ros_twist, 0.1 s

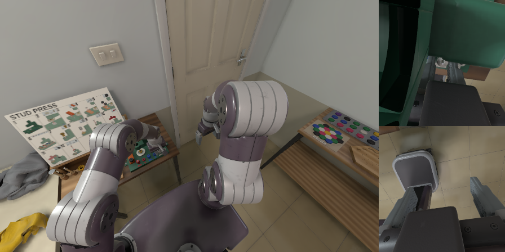R 276 -309 195, 0 0 -100, 0 -100 0, 94. L 430 -75 26, 9 0 -100, 0 -100 0, 24. Base. Camera 7 -41 738, 54 -33 -77, -52 -86 0

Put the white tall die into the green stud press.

right_twist: {linear: {x: 0.000, y: 0.000, z: 0.000}, angular: {x: 0.00, y: 0.00, z: 0.00}}
right_gripper: {position: 0.094}
left_twist: {linear: {x: 0.002, y: 0.004, z: 0.015}, angular: {x: 0.00, y: 0.00, z: 0.00}}
left_gripper: {position: 0.033}
cmd_vel: {linear: {x: 0.000, y: 0.000}, angular: {z: 0.00}}
